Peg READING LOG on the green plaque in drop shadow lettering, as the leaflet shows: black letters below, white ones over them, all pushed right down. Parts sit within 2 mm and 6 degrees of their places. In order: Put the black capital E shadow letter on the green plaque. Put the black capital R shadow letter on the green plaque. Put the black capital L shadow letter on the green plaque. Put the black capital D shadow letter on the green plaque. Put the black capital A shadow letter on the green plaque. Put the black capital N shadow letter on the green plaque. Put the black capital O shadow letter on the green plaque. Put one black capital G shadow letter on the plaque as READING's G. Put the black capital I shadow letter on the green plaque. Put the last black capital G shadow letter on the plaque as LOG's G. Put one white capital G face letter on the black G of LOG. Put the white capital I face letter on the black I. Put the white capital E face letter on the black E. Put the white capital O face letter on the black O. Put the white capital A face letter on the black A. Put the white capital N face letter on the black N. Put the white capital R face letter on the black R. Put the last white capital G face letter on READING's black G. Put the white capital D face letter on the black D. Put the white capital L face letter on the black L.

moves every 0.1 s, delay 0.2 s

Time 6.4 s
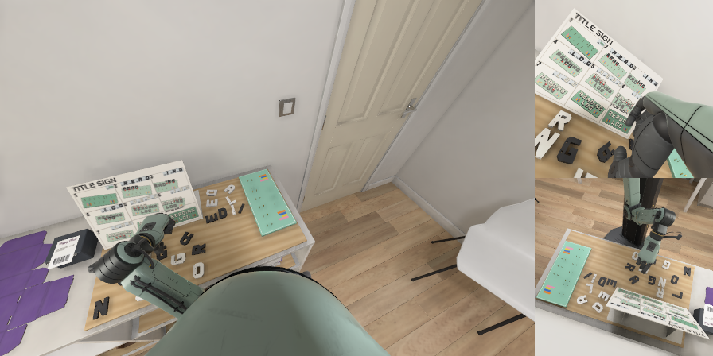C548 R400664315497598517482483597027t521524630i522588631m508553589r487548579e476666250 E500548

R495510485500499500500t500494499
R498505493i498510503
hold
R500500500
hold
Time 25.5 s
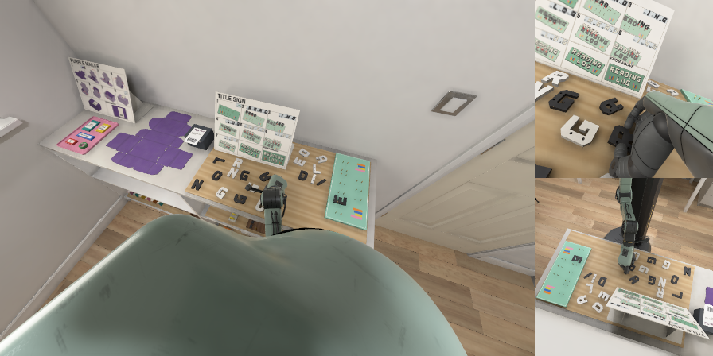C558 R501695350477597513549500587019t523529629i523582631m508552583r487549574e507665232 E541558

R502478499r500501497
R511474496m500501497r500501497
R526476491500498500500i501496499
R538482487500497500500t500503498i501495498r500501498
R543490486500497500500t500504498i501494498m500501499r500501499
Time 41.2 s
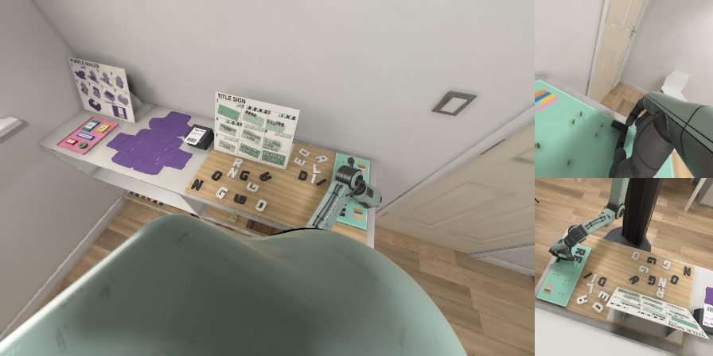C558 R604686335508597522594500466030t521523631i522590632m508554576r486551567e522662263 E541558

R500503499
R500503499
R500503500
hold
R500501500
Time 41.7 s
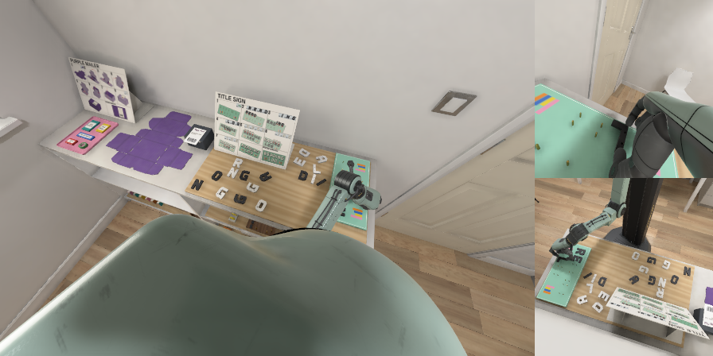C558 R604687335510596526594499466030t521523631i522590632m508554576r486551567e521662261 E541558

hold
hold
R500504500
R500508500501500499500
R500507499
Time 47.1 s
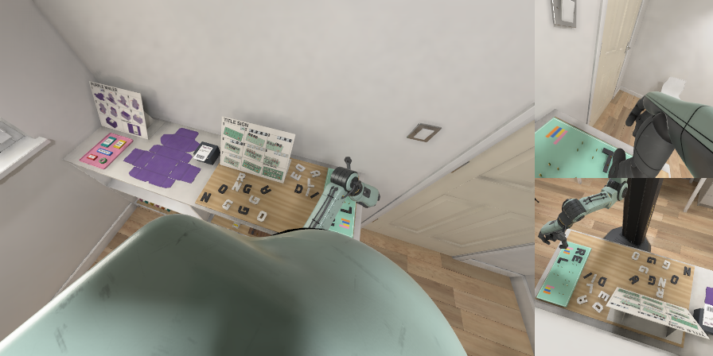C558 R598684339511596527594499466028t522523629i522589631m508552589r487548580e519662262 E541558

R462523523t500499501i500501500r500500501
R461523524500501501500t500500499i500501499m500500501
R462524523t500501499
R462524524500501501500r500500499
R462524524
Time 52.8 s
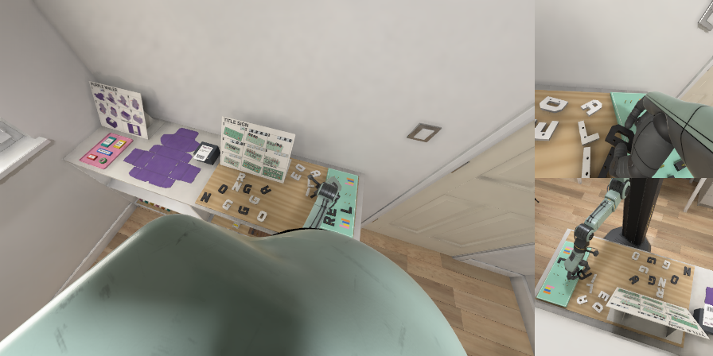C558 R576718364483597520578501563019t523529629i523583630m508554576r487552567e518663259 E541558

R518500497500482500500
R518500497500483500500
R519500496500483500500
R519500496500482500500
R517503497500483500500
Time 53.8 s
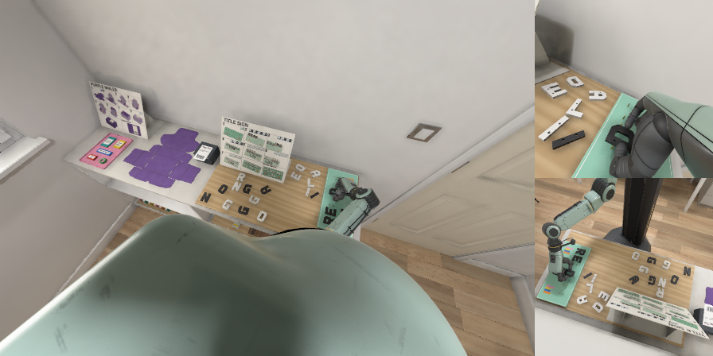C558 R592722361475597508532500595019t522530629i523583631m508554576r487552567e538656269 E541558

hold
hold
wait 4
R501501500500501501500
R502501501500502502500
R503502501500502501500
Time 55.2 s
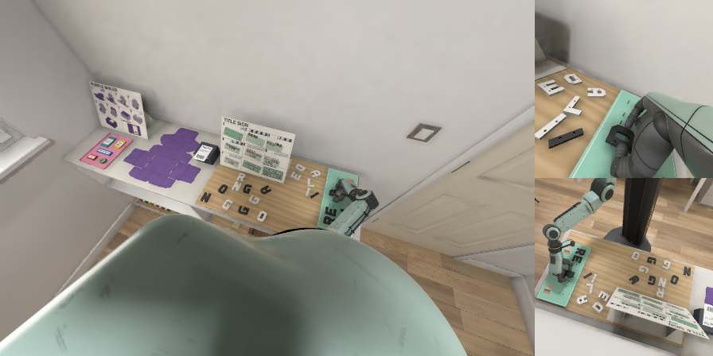C558 R593724361474596509535501594019t521530629i523583631m508554576r487552567e538656270 E541558

hold
hold
R500502500500500501500
R500505500
R500505500500500501500
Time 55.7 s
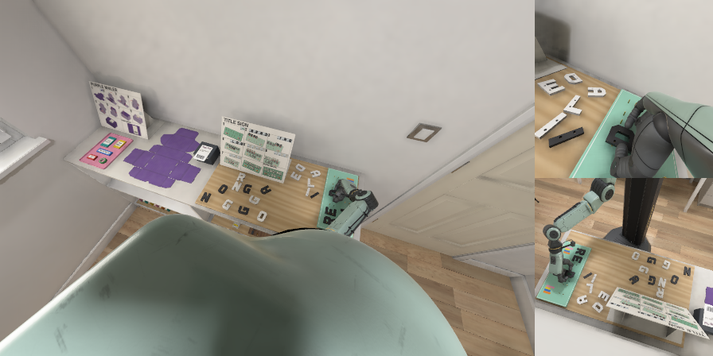C558 R593725361474596509535501594019t521530629i523583631m508554576r487552567e539656270 E541558

R500503500
hold
hold
Rt501505499i501495499
Rt500499500i500499500
R501498500i500501500
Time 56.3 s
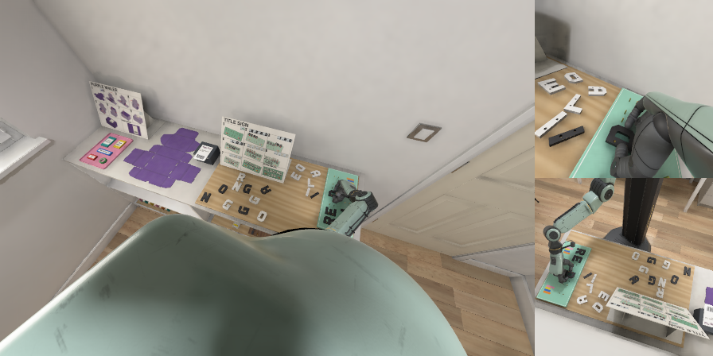C558 R593726361473596509534501594019t521530629i523583631m508554576r487552567e539655270 E541558

R500497500t500499500
R500493500t500499500i500502500
R498489500t500496500i499505500m500499505r500498505
R488484501500497500500m500498509r500498506
R476483503499493499500m500499510r500499506
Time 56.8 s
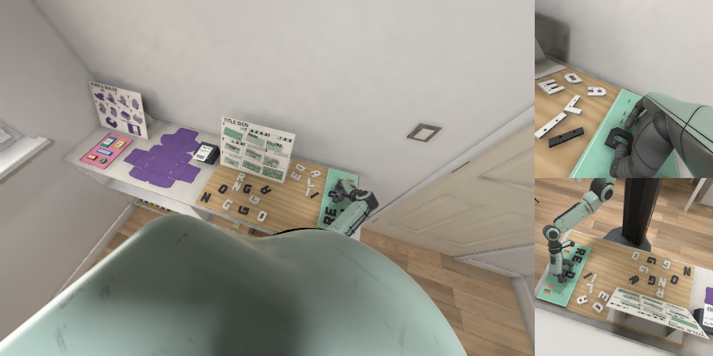C558 R593724361473596509535501594021t521528629i523584631m508554576r487552567e539656270 E541558

R463487504499490497500m500500507r500499507
R452493505499488496500m500501505r500499506
R447498506499487496500m500500503r500498505
R448500506500486496500
R448500505500486496500m500500501
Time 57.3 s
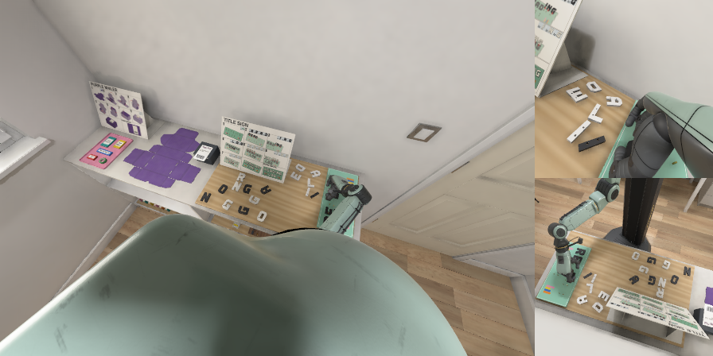C558 R575717363477597503519501598026t521525629i522588631m508553588r487549578e528660266 E541558

R448500505500486497500
R448500505500486497500
R448500506501487496500
R448500505501487496500
R448500505501486497500
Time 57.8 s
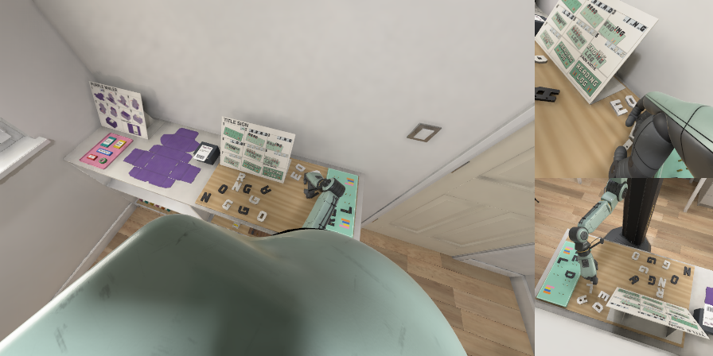C558 R546717366486599498493501600026t521525629i522588631m508553589r487548579e518662262 E541558

R448500505501486497500
R448500505502487497500
R448500505502487497500
R449503505502487497500
R451511504502487497500
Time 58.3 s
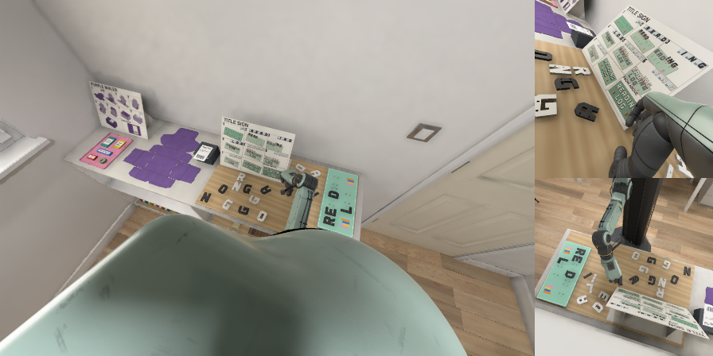C558 R517718368495600498467501595026t521525629i522588631m508553589r487548579e511663260 E541558

R457519503502488498500
R474524503502493499500
R490527501
R499520500
R501511500500500501500
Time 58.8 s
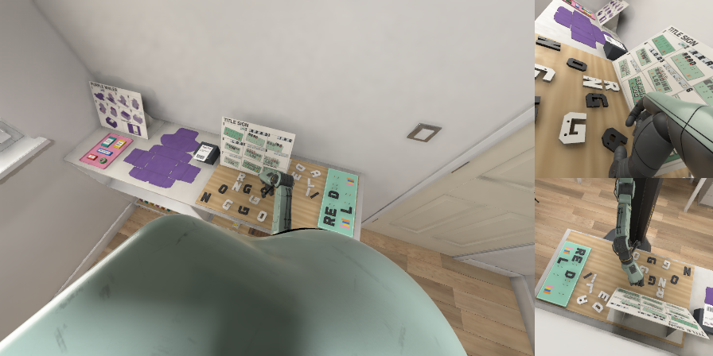C558 R497726370501600500450501587026t521525629i522588631m508553590r487548579e508663261 E541558

hold
R500501500
hold
hold
hold
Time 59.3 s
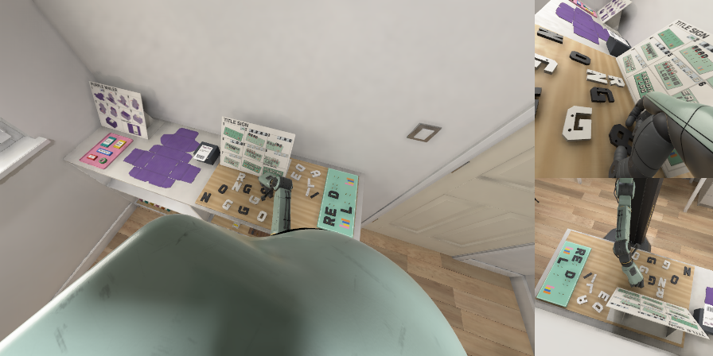C558 R496731370500600500450500587026t521525629i522588631m508553590r487548579e508663262 E541558

Rt501504500i501496500
R500501500t501507500i501493500
Rt500510500i501490500
Rt500503500i500495500
Rt500498499i500498499
Rt501502497i501495497m500500497r500501498
Rt501506497i501492496m500500496r500500496
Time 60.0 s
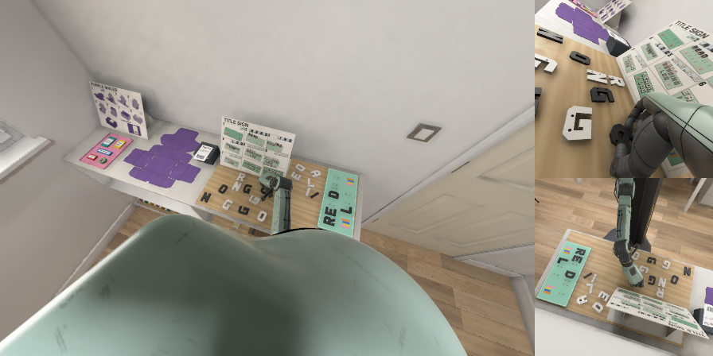C558 R496731371500600500450500587019t522529630i522583632m508553590r487548579e508663262 E541558

Rt501508497i501493497
Rt500509497i501490497m500500496r500500497
Rm500500496r500500497
R500498500t500509497m500500496r500500497
R500495500m500500496r500501497
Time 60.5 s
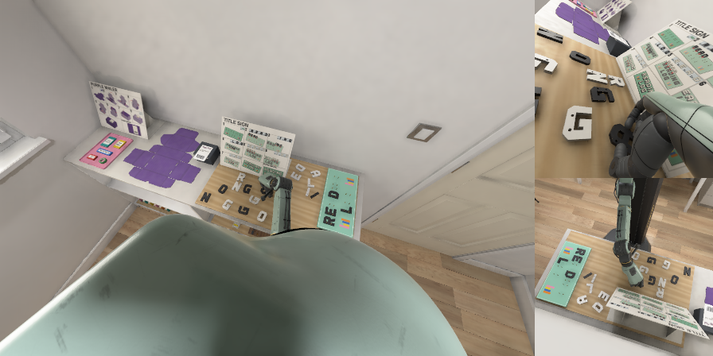C558 R496731370500600500450500587019t523529629i523582631m508553584r487548575e508663262 E541558

R501487500i502490496m500500496r500501497
R502477500
R512474497500503500500m500500497r500501497
R528477493500508500500
R541483490500511500500m500501498r500501498
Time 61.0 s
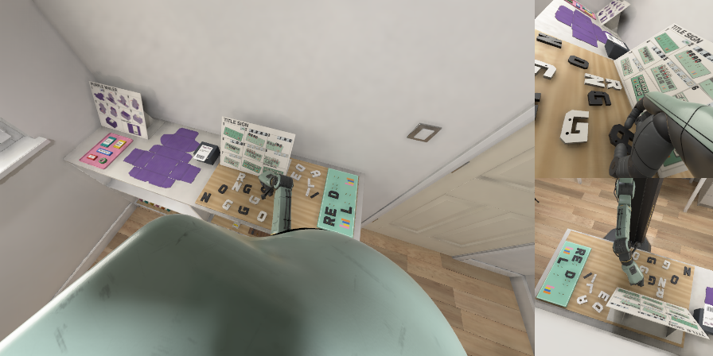C558 R497724370500600500451500587019t523529629i523582631m508553578r487549571e509663260 E541558

R547491489499512500500r500501498
R548497488499513500500
R548500488500513500500
R549501489500513499500
R549501488499513499500
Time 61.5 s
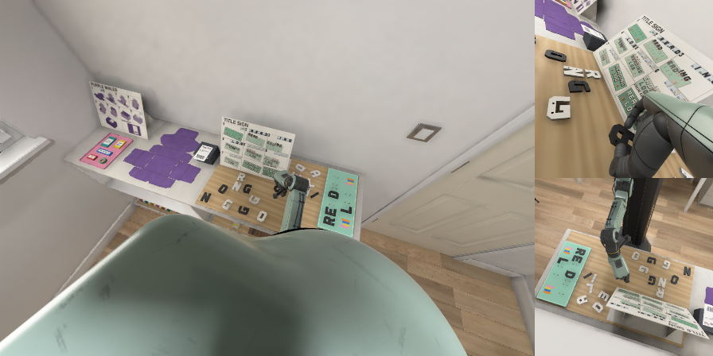C558 R523717364499600501473499596020t523529629i523582631m508554576r487551567e510664254 E541558

R549501488499513499500
R549501488500514499500
R549501488500514499500
R549501488499513499500
R549500489499513499500
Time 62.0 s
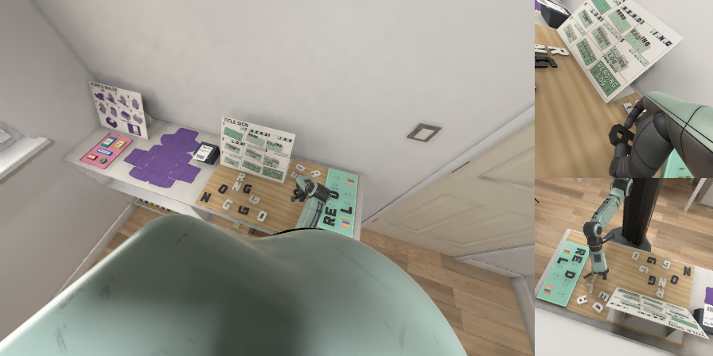C558 R547717358499600501496499600020t523529629i523582631m508554576r487551567e513664252 E541558

R549500489499513499500
R549501488500513499500
R549502488500513499500
R544505489500512500500
R536508491500510500500
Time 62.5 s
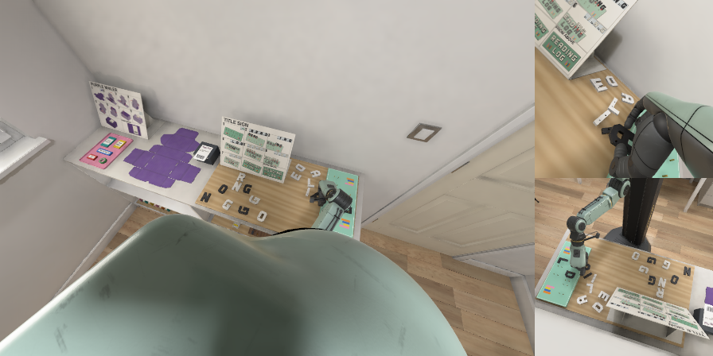C558 R574718351499600500520500598020t523529629i523582631m508554576r487551567e519663255 E541558

R524510494500507500500
R511510498500503500500
R502509499
R500504500500500500500
hold
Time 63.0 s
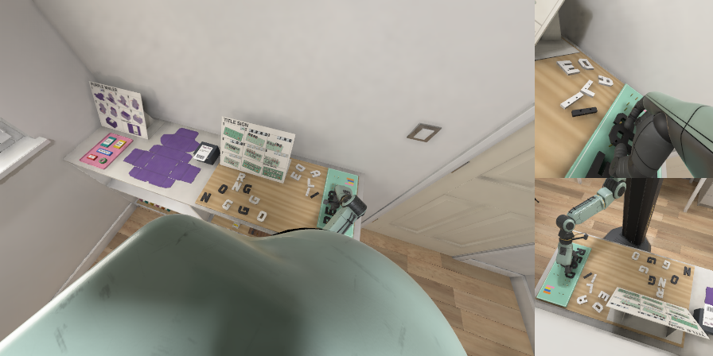C558 R588722348497600501532500595020t523529629i523582631m508554576r487551567e523663257 E541558

R500500500
hold
hold
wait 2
R500501500500501500500
R501501500
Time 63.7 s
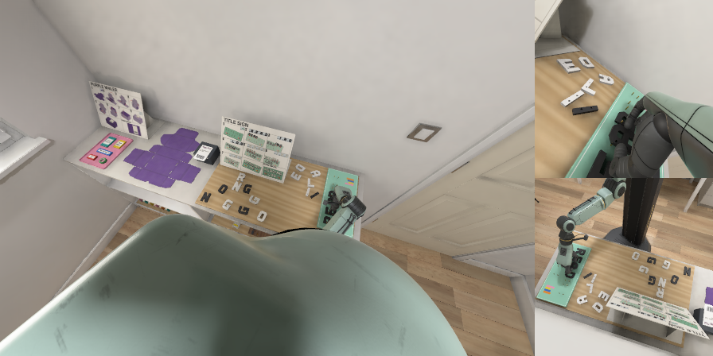C558 R588723348497600501532500595020t523529629i523582631m508554576r487551567e523663257 E541558

R502502501
R502503501
R501503500
R500503500
hold
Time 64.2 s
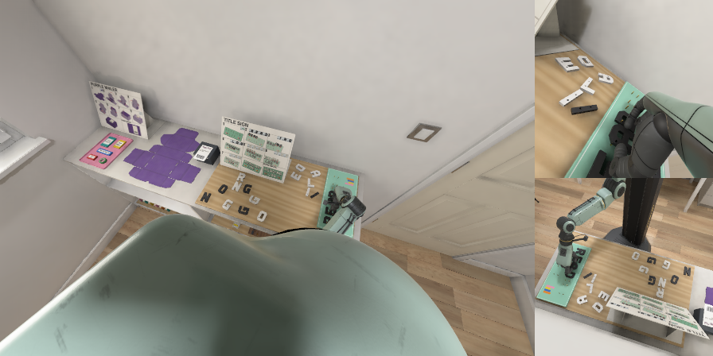C558 R588724348497600501533500594020t523529629i523582631m508554576r487551567e523662257 E541558

hold
hold
R500504500
R500507500
R500507500
R500504500
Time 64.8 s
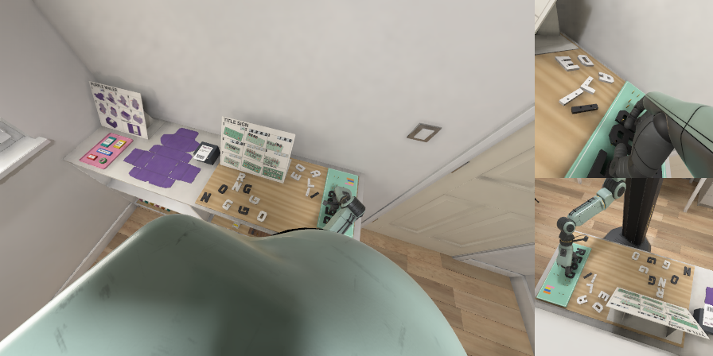C558 R588726348497600501533500594020t523529629i523582631m508554576r487551567e523662258 E541558

R500502500
hold
hold
R500500500t500505498i500495498
R500499500499500500500t500499500i500499500
Ri500501500
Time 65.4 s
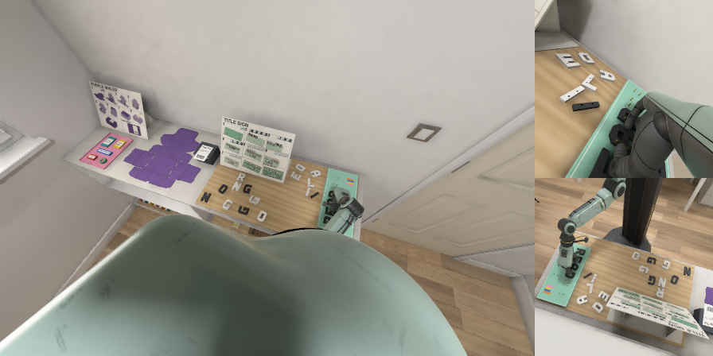C558 R588727348497600501533500594020t523529629i523582631m508554576r487551567e523662258 E541558

R500497500
R500492500500500499500t500499500i500502500
R498488500t500496500i500505500m500499505r500498505
R489483501500498499500i499505500m500500507r500499506
R478481501500494499500i499504499m500500507r500499506
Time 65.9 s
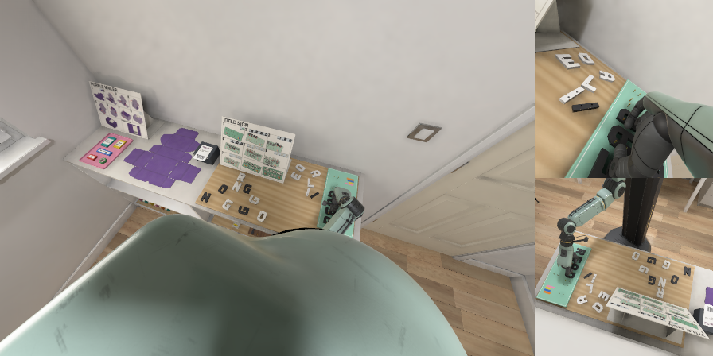C558 R588724348498600500533500594023t522527629i523584631m508553577r487551568e523663257 E541558

R464485502499490499500m500500507r500499507
R454492503499488500500t500500499m500499506r500499506
R449497503500487500500m500499505r500499505
R448500504500486501500
R448500504500486501500
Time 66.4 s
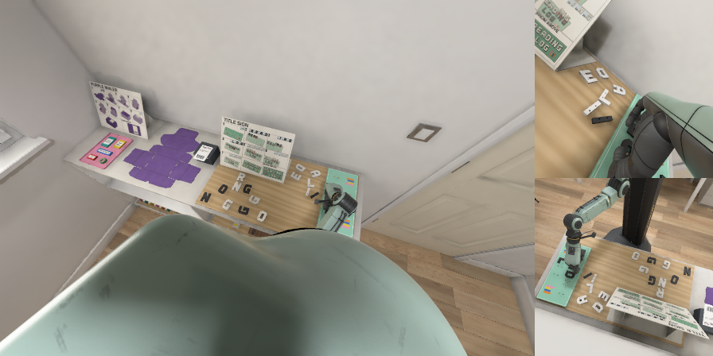C558 R571718349500600500518500598027t522524629i522588630m508552588r487549578e515664251 E541558

R448500503500486501500
R448501503500486501500
R448501504500486501500
R447501503500486501500
R448500503501486501500
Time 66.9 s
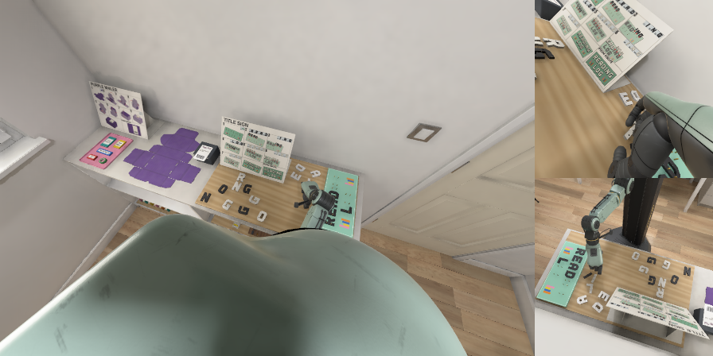C558 R542717351501600499492501600026t522524628i522588630m508552589r487548579e509665246 E541558

R448500504501486502500
R448500504500486502500
R448500504500486501500
R448500503500486501500
R448500503500486501500
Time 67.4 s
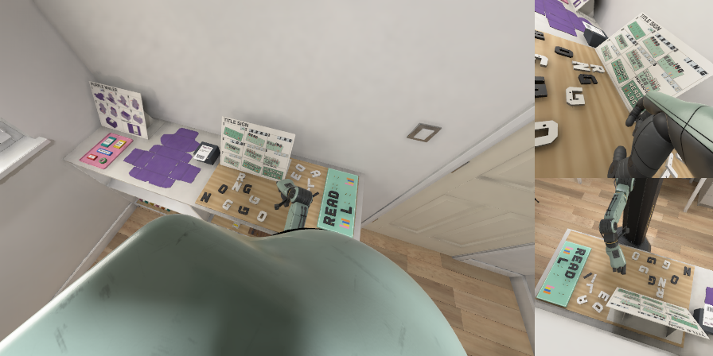C558 R513717353501600500466500594026t522524628i522588630m508552589r487548579e507665243 E541558

R448500504500486501500
R447501504500486501500
R448501503500486502500
R448500504500486502500
R448500504500486501500
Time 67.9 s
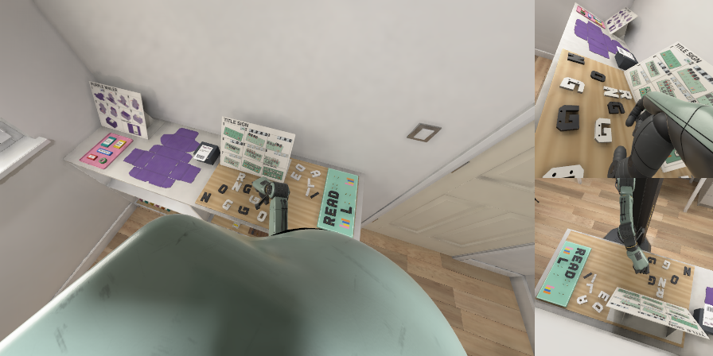C558 R484717355501600500442501582026t522524628i522588630m508552589r487548579e506665248 E541558

R447500504500486501500
R447500503500486501500
R447499503500486501500
R447499504500487502500
R448500504500487502500
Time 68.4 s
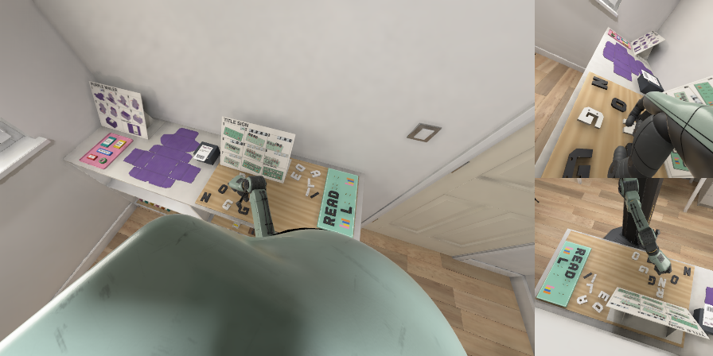C558 R453717357501600500421501562026t522524628i522588630m508552589r487548579e502663260 E541558

R448500504500486501500
R448500504500486501500
R448502504500486501500
R450510504501487501500
R456518503501489501500
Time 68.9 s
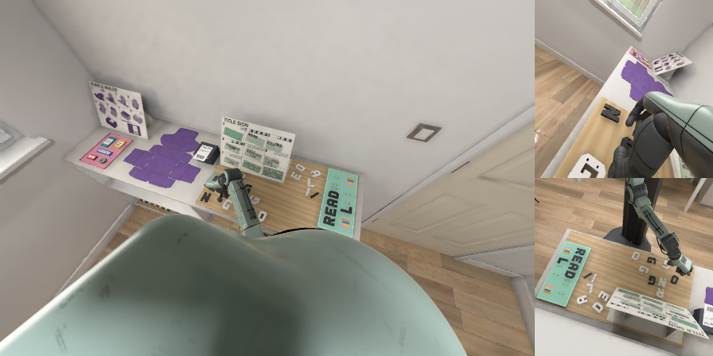C558 R424718359501600499408501539026t522524628i522588630m508552589r487548579e491658275 E541558

R473524502500493501500
R489526501
R498520500
R501511500
R501504500501500501500
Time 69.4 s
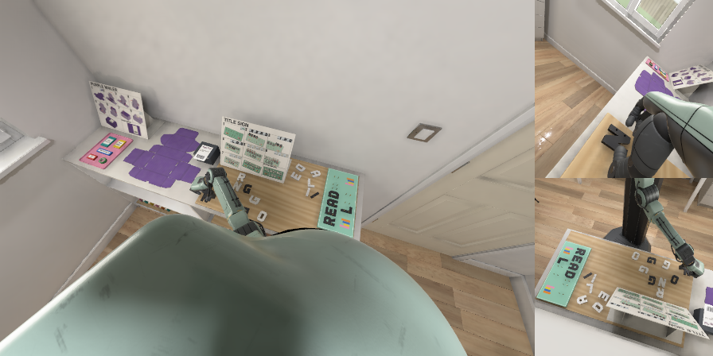C558 R412729360501600499404501528026t522524628i522588630m508552589r487548579e483653283 E541558

R500502500
hold
hold
hold
Rt500502500i500499500
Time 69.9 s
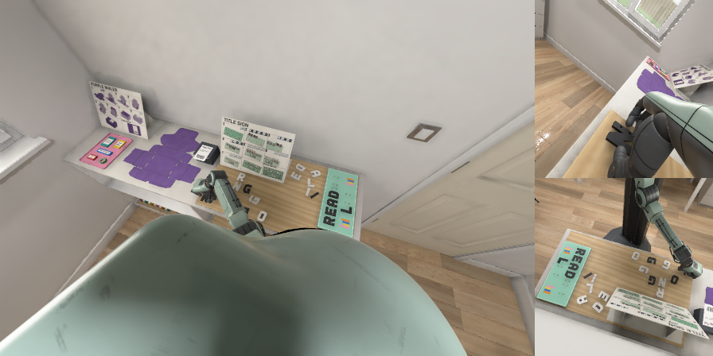C558 R411731360500600500404500528026t522524628i522588630m508552589r487548579e483653283 E541558

R500500499t500505500i501495500
Rt500508500i501492500
Rt500508500
R500496500t500501500i500499500
R501492500t500504498i500496498m500500497r500500497
R502482500t500507497i501493496m500500496r500500496
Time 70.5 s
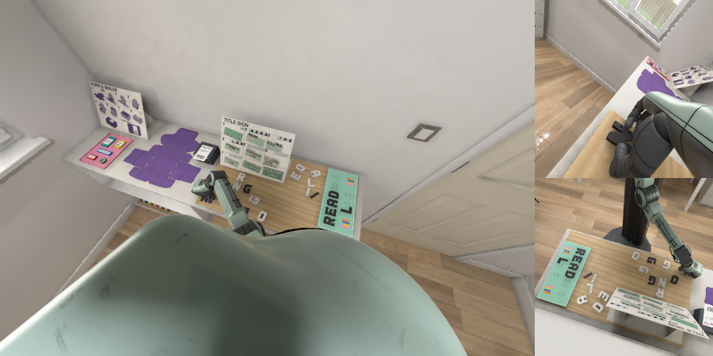C558 R411730360500600500404500529019t522530629i523583631m508552589r487548579e483653283 E541558

R506474500500499500500i501493497
R521474502499496500500t501509497i502491497m500500496r500500497
R538480504499494500500m500500496r500500497
R547487506500493500500i501491497m500500496r500500497
R550495505499492500500m500500496r500501497
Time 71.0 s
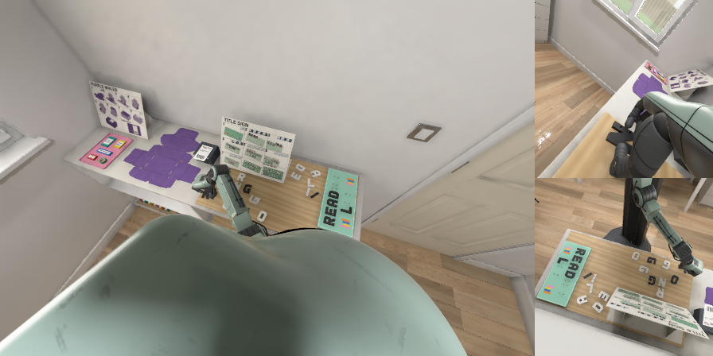C558 R421719361500600500403499524019t523530629i523583630m508552583r487548574e488655281 E541558

R551499505499492499500m500500496r500501497
R551500506499492499500
R551501506499492499500m500501497r500501497
R552501506499492499500
R552501506499492500500
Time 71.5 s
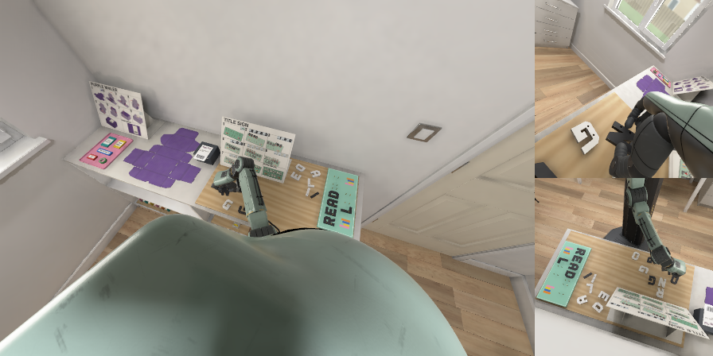C558 R448717364499600500400499509019t523530629i523583630m508553578r487550570e498656282 E541558

R552500506500492500500t500509497m500501499r500502499
R552500506500492499500
R551501505499492499500
R551502506499492499500
R551504506499492499500
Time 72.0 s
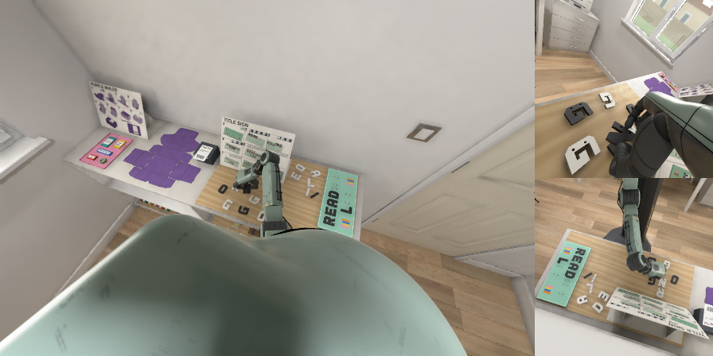C558 R479718367499600500400499492020t523530629i523583630m508554576r487552568e507654288 E541558

R548511506499493499500
R542520504499494499500
R526525502499496499500
R509526501499498499500
R501519501499499499500
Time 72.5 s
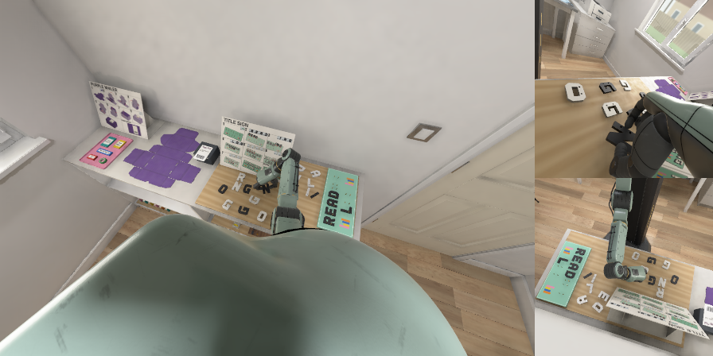C558 R499726369499600499402499482020t523530629i523583630m508554576r487552568e515648298 E541558

R500509500
R500503500
hold
hold
hold
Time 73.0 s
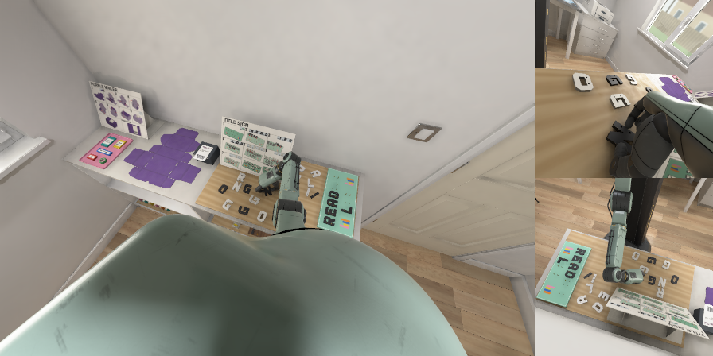C558 R499731369500600498402499481020t523530629i523583630m508554576r487552568e516645301 E541558

hold
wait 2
R500500500t500505499i501495499
R500499500t501500500i500499500
R500498500t500499500i500501500
R500497500
